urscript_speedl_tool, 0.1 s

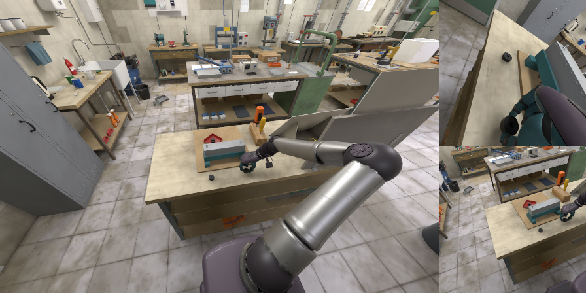R 150 674 508, 0 100 0, -98 0 20, 13, tips 15 27 124, 16 66 125, 6 44 69, -10 40 61, -21 40 56. Base. Camera 708, 0 69 72, 100 0 0

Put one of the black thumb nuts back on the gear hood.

speedl(in_tool([-0.030, 0.015, -0.176, 0.00, 0.04, -0.47]), a=5)
rq_move(255)
set_thumb([0.000, 0.000, 0.000])
set_index([0.000, 0.000, 0.000])
set_middle([0.000, 0.000, -0.011])
set_ring([0.000, 0.000, -0.010])
set_little([0.000, 0.006, -0.014])
set_base([0.000, 0.000, 0.00])
